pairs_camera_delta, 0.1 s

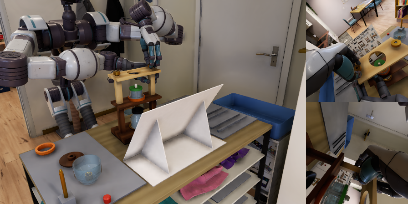R -10 -105 1159, 57 52 -64, 82 -25 52, 17, tips 21 38 152, 30 75 154, 5 76 155. L -10 -178 1124, 4 92 39, -51 -32 80, 20, tips 22 -37 153, 34 -79 154, 9 -77 154. Base. Camera 588, -3 -93 -38

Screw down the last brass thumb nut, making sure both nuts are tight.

R: position x=+0 y=+1 z=+0 grip=-15 thumb thumb_x=+6 thumb_y=+33 thumb_z=-13 index index_x=-1 index_y=-24 index_z=-10 middle middle_x=+1 middle_y=-13 middle_z=-6 | L: position x=+1 y=+1 z=+0 rotation rx=+0.9 ry=+22.9 rz=+9.7 grip=-16 thumb thumb_x=+3 thumb_y=-28 thumb_z=-10 index index_x=-2 index_y=+15 index_z=-5 middle middle_x=-1 middle_y=+13 middle_z=-6 | base forward=+0 left=+0 turn_left=+0.0
